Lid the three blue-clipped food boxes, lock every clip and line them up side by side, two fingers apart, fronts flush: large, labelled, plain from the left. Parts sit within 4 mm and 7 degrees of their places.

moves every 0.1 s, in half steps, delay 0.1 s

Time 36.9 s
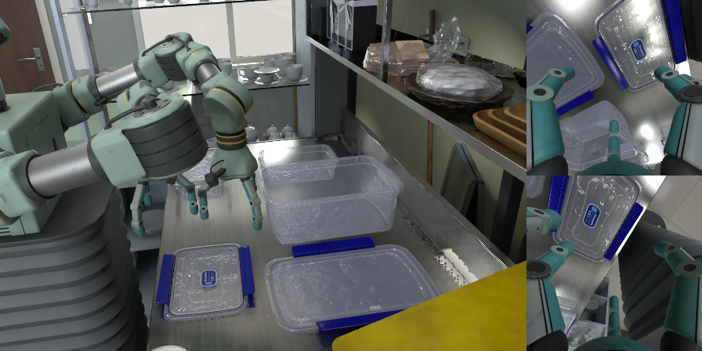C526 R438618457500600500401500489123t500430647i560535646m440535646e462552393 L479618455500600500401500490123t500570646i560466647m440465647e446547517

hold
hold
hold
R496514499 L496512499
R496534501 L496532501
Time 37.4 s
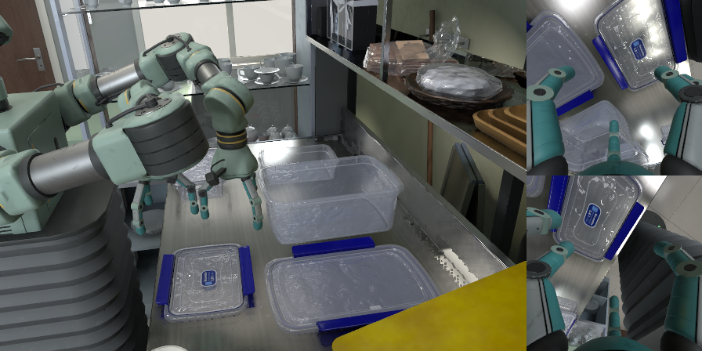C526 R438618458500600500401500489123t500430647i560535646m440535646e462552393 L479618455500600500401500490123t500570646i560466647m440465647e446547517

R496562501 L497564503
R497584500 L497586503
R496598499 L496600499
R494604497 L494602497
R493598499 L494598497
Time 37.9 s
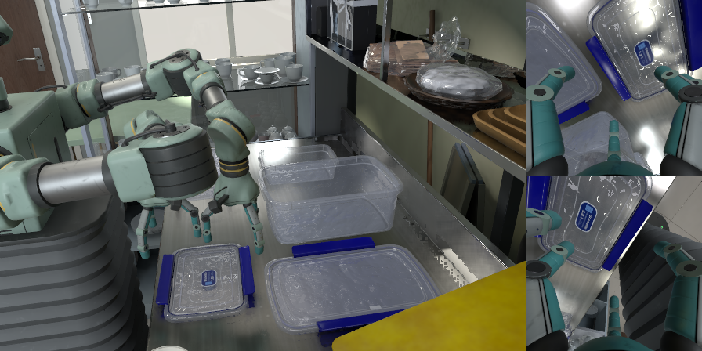C526 R438637457500600500401500489123t500430647i560535646m440535646e465565395 L479638455500600500401500489123t500570646i560466647m440465647e449559516

R493590499 L494590500
R494574500501502499500 L496574501
R496558501 L496556501
R497538500 L497536500
R499524501 L497524500
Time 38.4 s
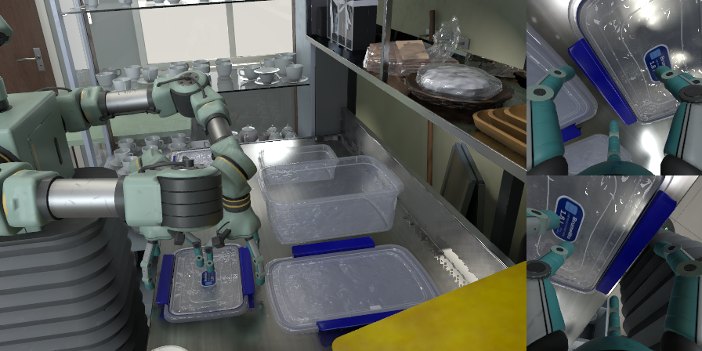C526 R437653457500600500400500490123t500430647i560535646m440535646e466577396 L479653455500600500401500489123t500570646i560466647m440465647e451569515

R504510501 L492510500
R511502503 L486502500
R511498503 L483498500
R510498501 L486496500
R506498503 L489498500
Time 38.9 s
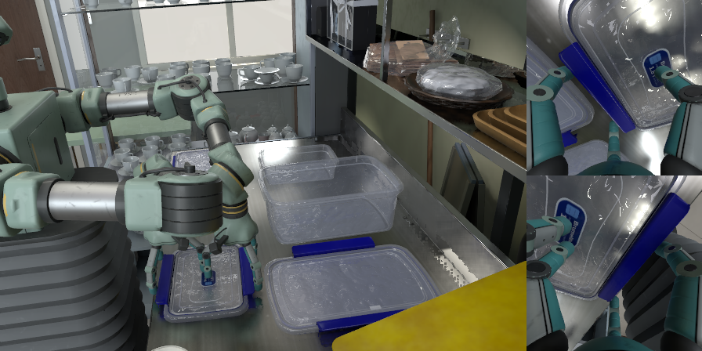C526 R439656457500600500400500490124t500430647i560535646m439536646e466579396 L477656455500600500401500489124t500570646i560465647m440464647e451571515

R504496501 L492496500m499502500
R501492501m500498501 L493492501i500502500
R501484501i500497501m500497501 L493484501m499504500
R500466503 L493466501
R500444503i501496501m501496501 L494446500i500503500m499505500
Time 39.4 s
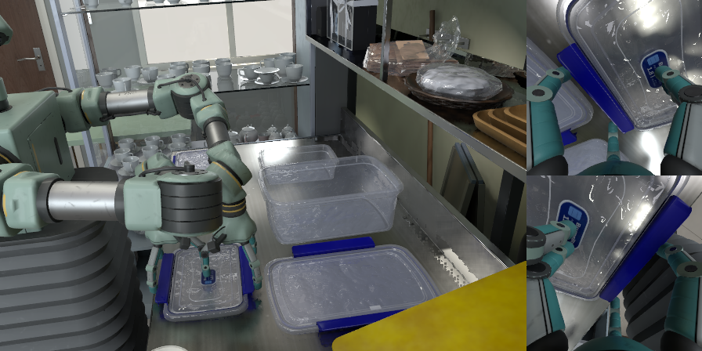C526 R439655457500600500400500490126t500430647i560538646m439538646e466579395 L476654455500600500401500490126t500570646i561463647m440462646e451570515

R500420503i501495501m501495501 L496422501i500504500m499506500
R500404503e493426493 L494404500500502500500
R500392506500506500500i500494500m501494500 L494392497500506500500m499506500
R501390507500510500500 L493388493501512501500i501504500
R503394511500516500500 L493394490500516503500m500506500
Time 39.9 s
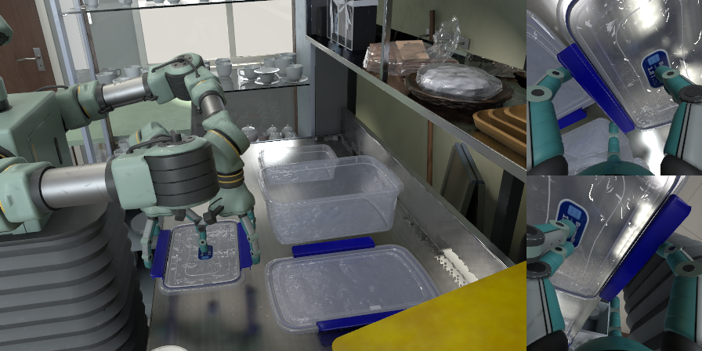C526 R439633458500600500400500493125t500430647i561536647m439536646e464562394 L477633454501600500400501493125t500570646i561464646m439464646e449556516

R504404513500518500500i500495500m501494501 L492404489500518503500i501505500
R504424513500518500500 L492426489500516503500m499506501
R503446511500514500500i500494500 L492448492501512501500
R501470507 L490472496m499507501
L492486500500504500500i500506501
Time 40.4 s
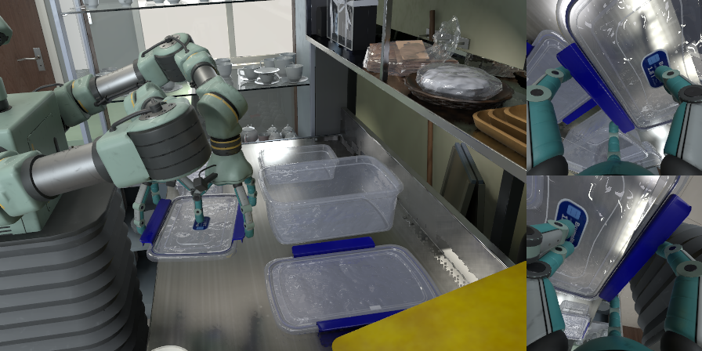C526 R440618460500600501400500504125t500430647i561536646m439536647e462553394 L477618452501600500400501504125t500570646i561464646m439464646e446546514

R501494501m501494501
hold
Ri500493501m501493501 Lm500507501
Rm501493500
Li499507501m499508501 B501505500
B503515500
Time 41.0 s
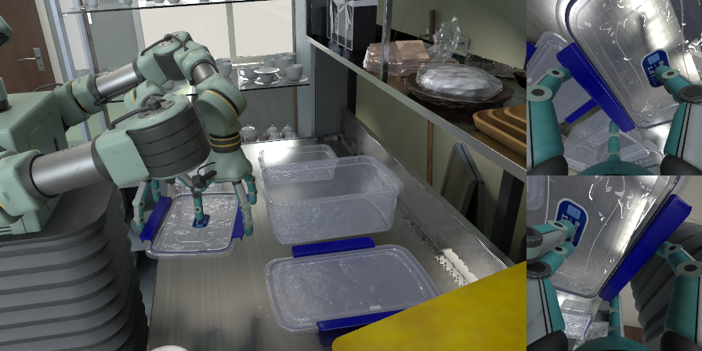C526 R440618460499600501400499505125t500430647i561536646m439536647e462553394 L477618452501600500400501505125t500570646i561464646m440464647e446546514

R501496507499500499500i500493501 Lm499508500 B505526500
Ri500492501m501493501 B507536500
B509546500
B510554500
Rm501493501 B511559500
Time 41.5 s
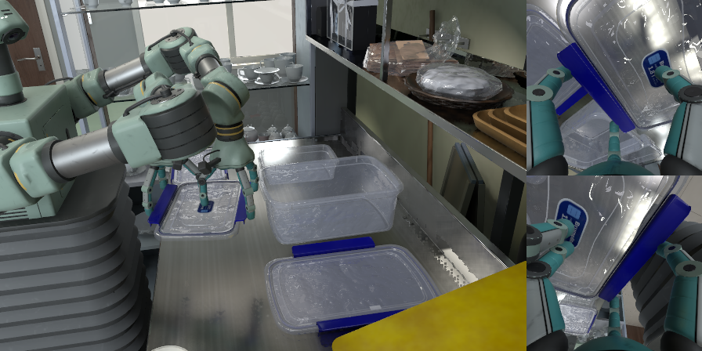C526 R441618479499600500400499504125t500430647i561536647m439535646e463552411 L478618470501600500400501505125t500570646i561465647m439465647e446546531

Li499507500 B512563499
B513566499
Ri500492500 B513568500
B513567500
B512564500
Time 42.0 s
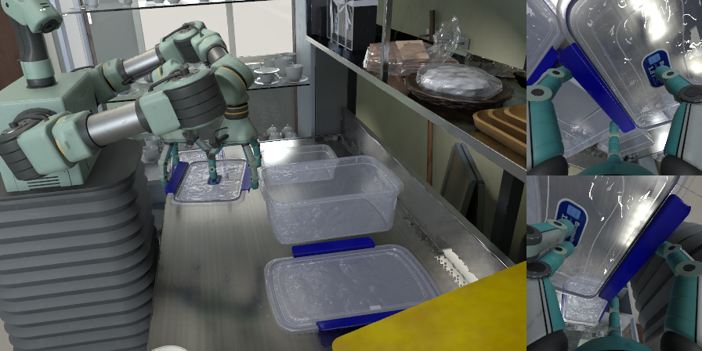C526 R443618517499600500400499505125t500430647i561535647m439535647e465553451 L480618509501600500400501505124t500570646i560465646m439465647e449546571

B511559500
Ri500492500m502492501 B510552500
Li500507501m500508500 B509545500
B507536500
B505526500
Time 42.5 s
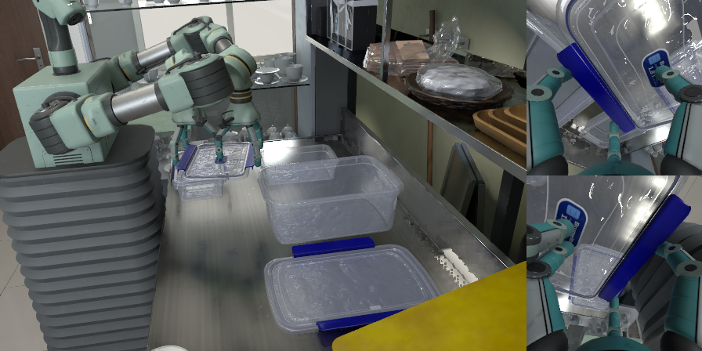C526 R444618543499600500400500505124t500430647i560535646m439535647e466553475 L481618535501600500400501505124t500570646i561465646m439465647e450546594

B502515500
hold
Ri500491501
Li499507501
hold
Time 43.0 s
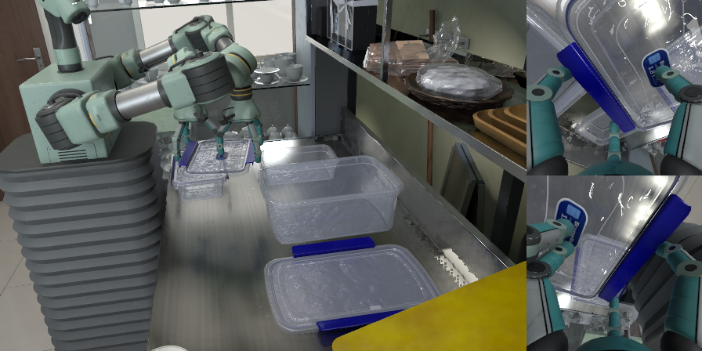C526 R444618547500600500400500505124t500430647i561535646m439535647e466553482 L481618539501600500400501505124t500570646i561465646m440465646e450546602

Rm502493500
hold
hold
Li498507501
hold
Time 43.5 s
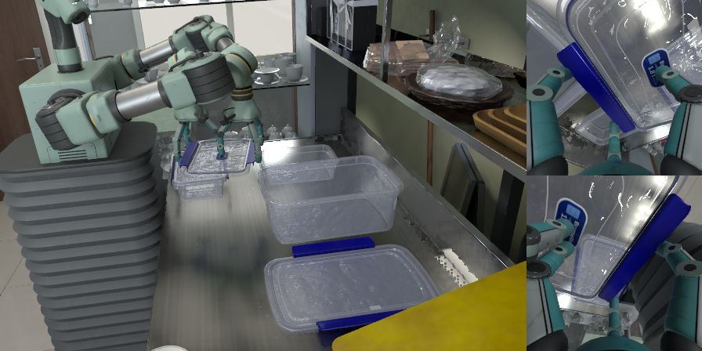C526 R444618548499600500400499505124t500430647i561535647m439535646e466553482 L481618540501600500400501505124t500570646i561465647m440465646e450546602

Rm502494501
hold
Lm499507501
R504498501 L493498504500498503500i498508501
R508498503500494497500 L497498511500492503500
R517498506501486499500m502494502 L506498523500486503500
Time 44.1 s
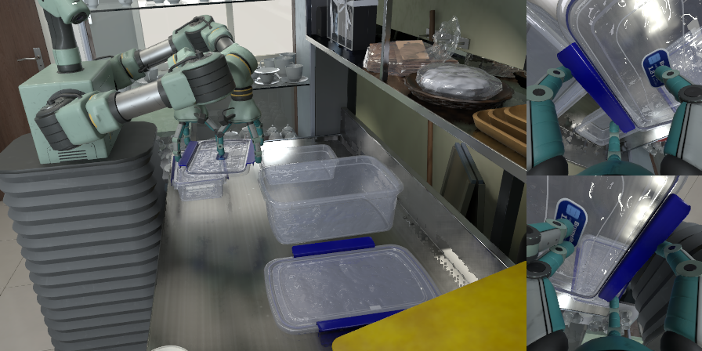C526 R444618548500600500400500505124t500430647i561535647m439535646e466553482 L481618540501600500400501505124t500570646i561465647m439465647e450546602

R527496510500476500500 L517498540501476501500
R535496513500468500500 L527498552500468500500
R544496516500462497500i499492501 L532498564499462501500i499507500
R548496517500458497500 L535498569499458501500m500508500
R551496517500456497500 L535498569500456503500
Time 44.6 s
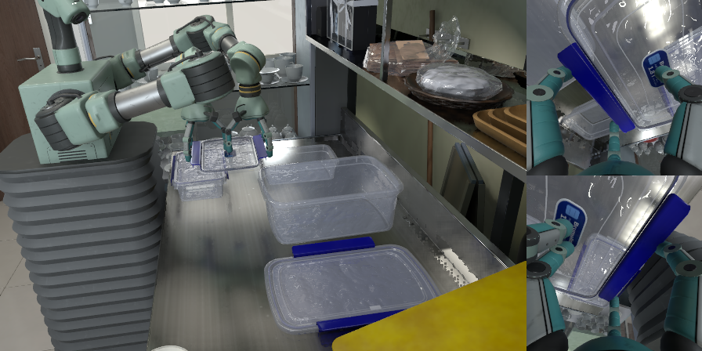C526 R451618549499600500401499483124t500430647i561535647m439535647e466551482 L489618550501600500402501483124t500570646i560465647m439465647e450547609

R554496517501454499500m502493500 L534498568501456501500
R557496517501454499500 L531498568501456501500
R559496517501454499500m502493500 L530498567500456500500
R561496518503456497500 L530498567499454501500
R562496520503456497500 L528498565499456501500
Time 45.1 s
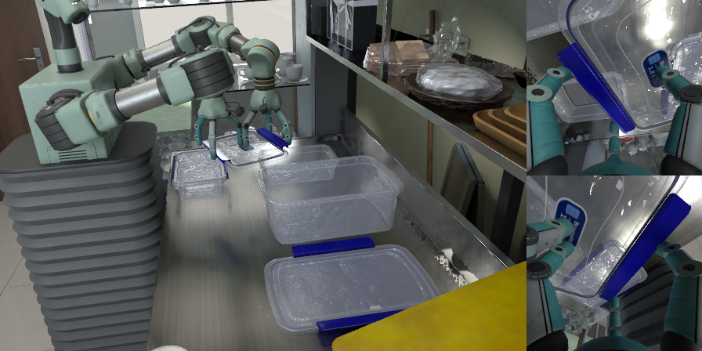C526 R461618552499600500412499453124t500430647i561535647m440535647e466550483 L497618564501600500412501453124t500570646i560465646m439465647e450548616

R565496520501454496500 L527498564500456503500i499507501
R565496520500454497500i499493500 L525498559501456501500
R566494521501454499500 L524498558500454500500
R568494523501456499500 L523498557500456500500i499506501
R571494526503454497500m501494500 L521498555499456501500
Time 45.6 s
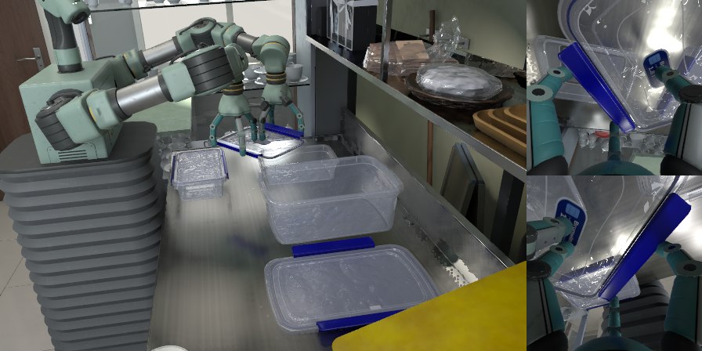C526 R477618556499600499435499424124t500430647i561535646m440535647e466550488 L506618581500600500436501424124t500570646i560466647m439465646e449550622

R571496526503454497500 L520498554499456501500
R572496527503454497500i498493501 L520496551500454500500m501508501
R573496528501454499500m501494501 L520496548500456500500
R575496530500454497500 L520496545500456500500
R573496531501454499500 L518498544499456501500i499505500
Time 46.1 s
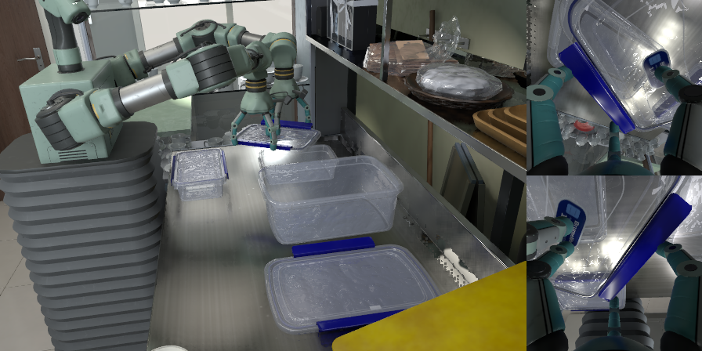C526 R491618560499600500462499408124t500430647i561535646m440535646e466550495 L512618593500600501462501407124t500570646i560466647m439465646e449552625

R573496534503454497500m501494501 L517498542500456500500
R572498535503456497500 L517498540499456499500
R569502535501458499500 L515502535499458499500
R559510534501462499500 L514512528500462500500
R545528528501470499500 L508530520500470500500i500504500
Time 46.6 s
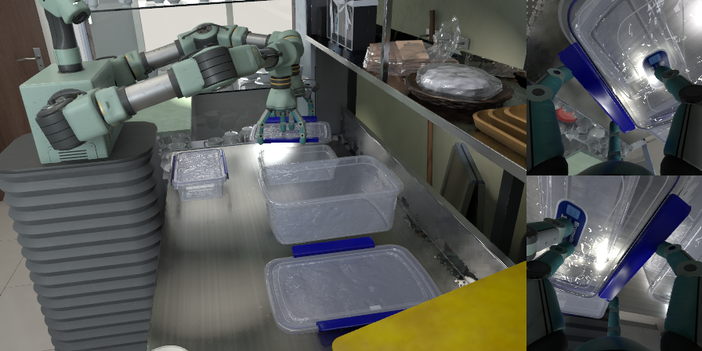C526 R511619567499600500497499400124t500430647i560535647m439535647e465556515 L518619605500600500498500400124t500570646i560466647m439465647e450556625

R527546521501478499500 L506546508500480500500
R510560513 L500558500
R500560508 L496558493i500504501
R493548504 L496548490
R490532504 L494530489
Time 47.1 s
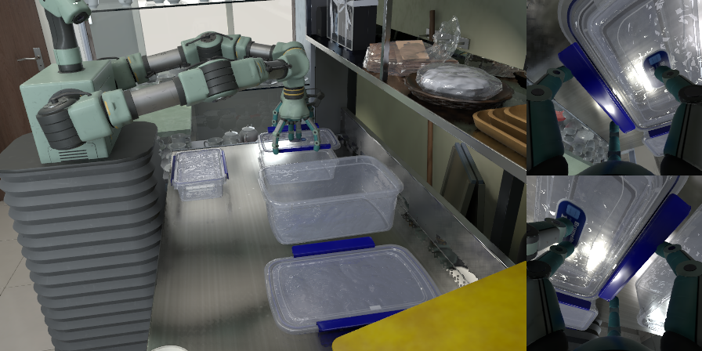C526 R517629570499600499509500400124t500430647i560535647m439535647e465564521 L519629608500600501510501400124t500570646i561465646m439465647e451562626

R490514504 L494514489m501507500
hold
Ri500493501
Rm502493500
hold
R492500503 L497498489i499504500
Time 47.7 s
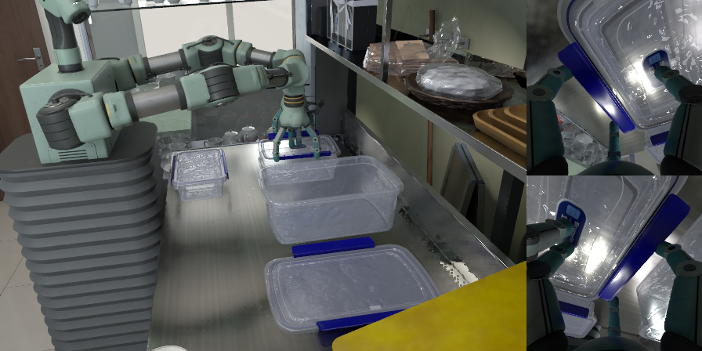C526 R517633570500600499509499400124t500430647i561535647m439535646e466567521 L519634608500600501510501400124t500570646i561465647m440465646e451564626

R494506500503498503500 L499504484500498503500
R496514496504498504500 L501510482501498504500
R499518493506498506500m501494501 L501514479503500506500
R499520493507500504500 L501514479504500504500m500508501
R497518497 L499514482503500503500
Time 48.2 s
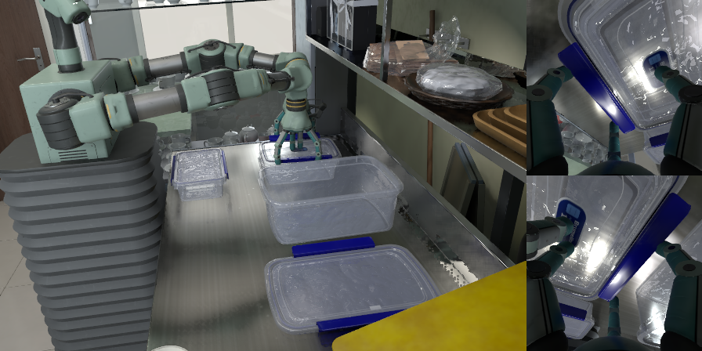C526 R518636569498600501510502401124t500430647i561535647m440535646e466569521 L521636607497600503510503401124t500570646i561465646m439465646e453567622

R490514501 L493510484
R482506504501498501500i499494500 L483504489
R476500507m501494501 L477500491i499504501
R476496513i498494500 L479496499
R480498517 L484498501
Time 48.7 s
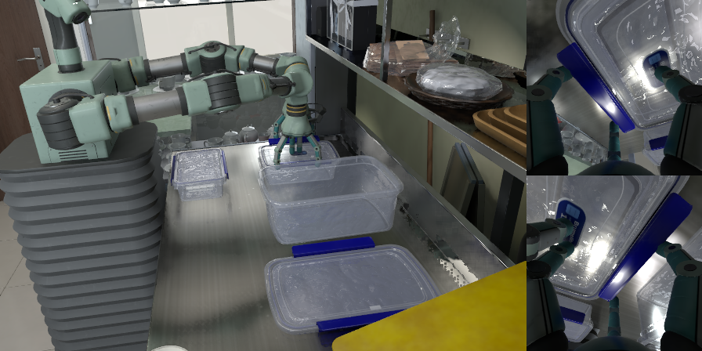C526 R517639568497600503510503401124t500430647i561535646m439535647e467571518 L519638606497600504510504401124t500570646i561465646m439465647e453568621

R486498517 L490500501497500500500
R490500513499500499500 L493502499496500499500
Ri499494501 L494502494494498497500
R492500508497498497500 L496504493494498497500
R492500506497498497500 L494504492494500497500
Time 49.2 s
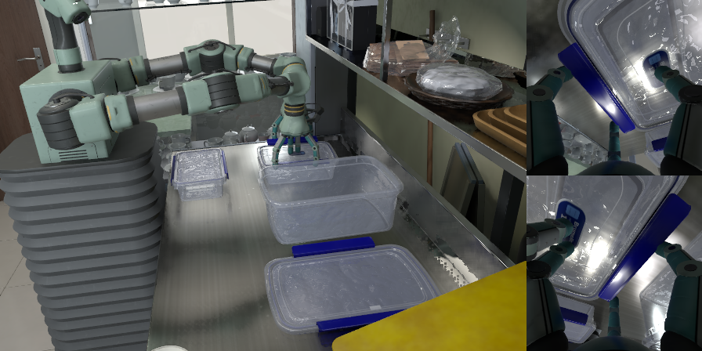C526 R516640570498600501510501400124t500430647i560535646m439535647e467571520 L518639608498600502510502401124t500570646i560465647m439465647e452568626

R492502506497498497500 L494504492m501508501
R490502504 L496502490
R490500501 L493502493
R490500490501500499500 L492500500499498499500i499504500
R490500484 L490500507
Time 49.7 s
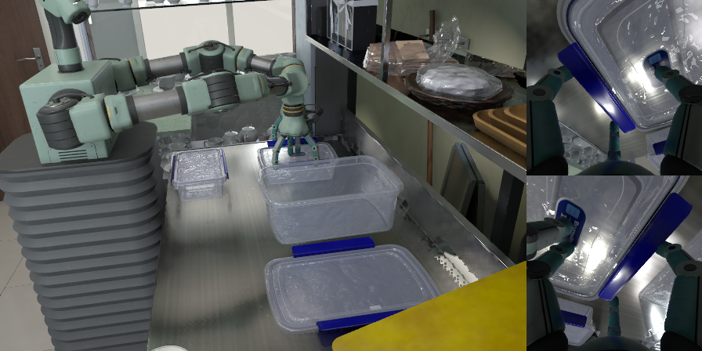C526 R516640569499600499510499401123t500430647i561534647m440534647e467570520 L518641608499600501510501400123t500570646i561466647m440467647e451568628

R492502486 L492500508i499503500
R494504492i498498501m501498500 L493504504i500499500m501503500
R496506496i499501500m500501500 L494504500i501497500m500502500
Ri500505500m499504500 L496504499m499500500
Ri501505499m499505499 Lm498499500
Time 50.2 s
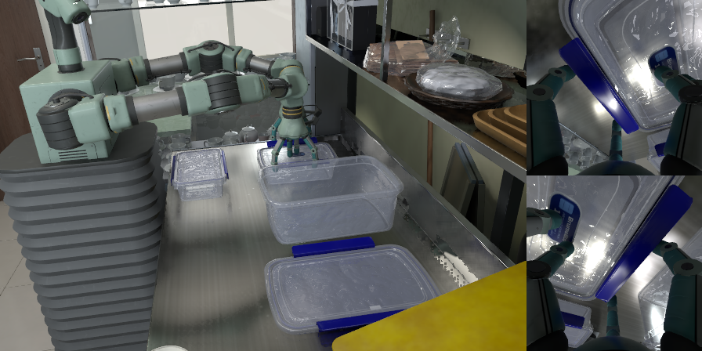C526 R515641568500600500510500400120t500430647i559531647m440531647e468570517 L518642610500600500510500401121t500570646i560466647m440471647e451569630

Li500499500
Lt500500501m500495500
Lm501495499
Lm501495499
R496498496 L497496497
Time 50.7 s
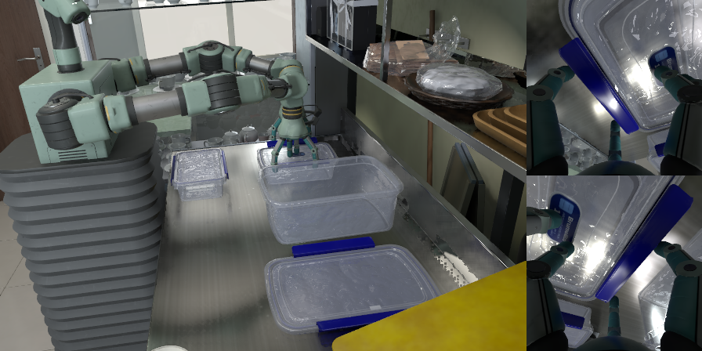C526 R515641568500600500510501400123t500430647i560535647m440535646e468571516 L518642610500600499510499401123t500570647i560465647m440466647e451569630

R496488496 L497486497
R496476496 L497474497
R496464499 L496464496
R494462500 L496462493
R493472507 L496470487
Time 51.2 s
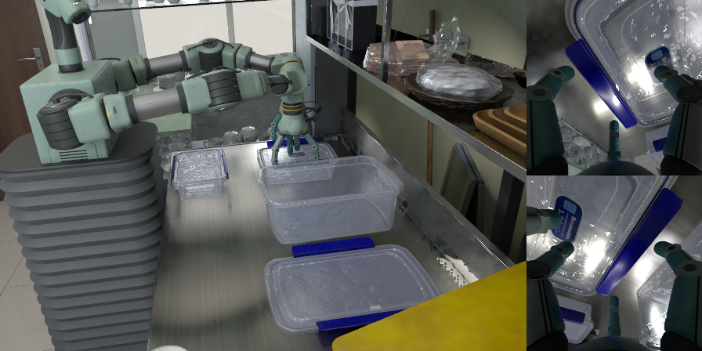C526 R515637568500600500510500400124t500430647i560535647m440535646e467567516 L518637609500600500511500401124t500570647i560465647m440465646e450566630

R493484516 L497484480
R493496524 L500496475
R493506521503500500500 L499504476
R494512511506498500500 L497512483496500499500
R497516500508500500500 L496516493492500497500
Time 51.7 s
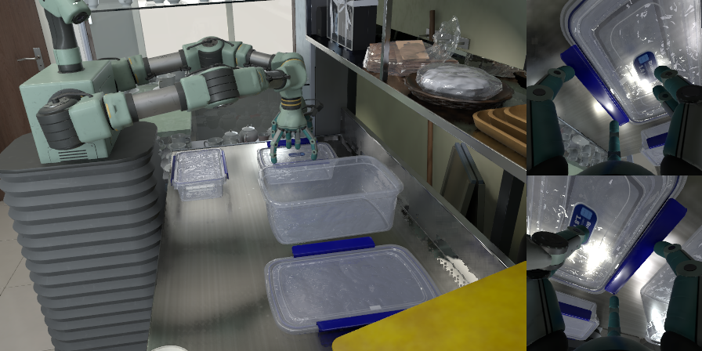C526 R515636572500600501510501401124t500430647i560535647m440535646e466568521 L518636605500600500511500401124t500570647i560465647m440465646e451565627

R497518492510500501500 L494520503490500499500
R496522487511500500500 L494522508489500500500
R497524486513500501500 L494524511487500499500
R497524486516500501500 L496522510484500499500
R497522489523500503500 L494520508479500499500
